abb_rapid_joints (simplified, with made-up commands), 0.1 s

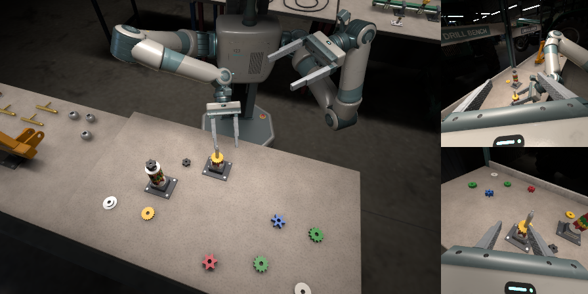R joints 125 32 -118 138 -128 74 111, 599 -118 131, 78 7 -63, 8 -100 -1, 71. L joints 76 17 -7 119 -95 96 18, 525 50 421, 34 -90 -26, -93 -36 1, 128. Torso joints 447. Base. Camera 1107 -151 872, -56 1 -83, 2 100 0
T_ROB_R: MoveAbsJ [124.8,32.3,-117.5,137.6,-128.4,74.2,110.6], v10, fine, tool0;
T_ROB_R: g_MoveTo 70.7;
T_ROB_L: MoveAbsJ [76.4,16.6,-6.9,119.4,-94.7,96.0,17.9], v10, fine, tool0;
T_ROB_L: g_MoveTo 128.0;
Set_torso [446.9];
Set_base [0.0,0.0,0.0];

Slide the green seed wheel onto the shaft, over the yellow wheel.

T_ROB_R: MoveAbsJ [120.4,25.8,-116.6,134.7,-135.1,72.2,111.5], v300, fine, tool0;
